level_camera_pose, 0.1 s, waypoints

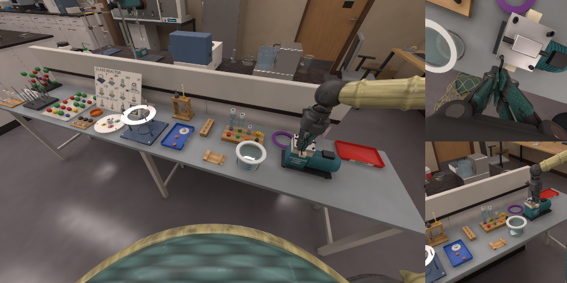R 386 488 455, -2 100 -6, 96 0 -30, 4. Base. Head 0 46. Camera 694, 0 72 70, 100 0 0
R597622364498600494596500470004 B500500500 E500500

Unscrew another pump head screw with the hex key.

R597622364497600494595500469024 E502499
